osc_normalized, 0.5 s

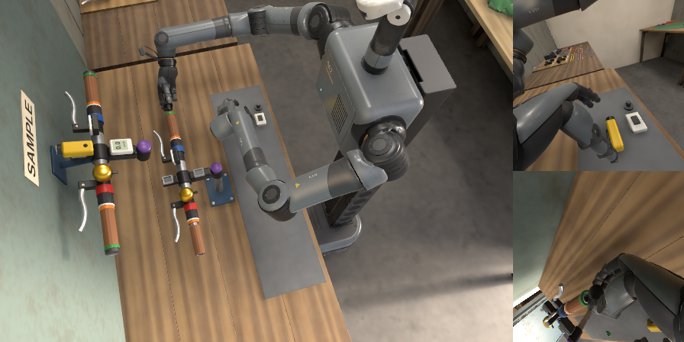R 593 -297 1020, -1 100 0, 26 0 -97, 26, tips 16 24 124, 25 66 125, 6 66 124, -14 43 56. L 349 -224 956, -41 -10 -91, -12 99 -5, 93, tips 17 8 123, 29 -101 125, 6 -102 125, -13 -40 67. Base. Camera 521 539 2210, -13 -39 -91, -97 25 3

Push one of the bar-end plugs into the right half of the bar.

[0.006, 0.002, 0.002, 0.000, 0.000, 0.000, 0.77, 0.000, 0.000, 0.000, 0.000, 0.000, 0.000, 0.000, 0.000, 0.000, 0.000, 0.000, 0.000, -0.056, -0.076, -0.237, 0.073, -0.093, -0.201, -0.93, 0.000, 0.000, 0.000, 0.000, 0.000, 0.000, 0.000, 0.000, 0.000, 0.000, 0.000, 0.000, 0.000, 0.000, 0.000]
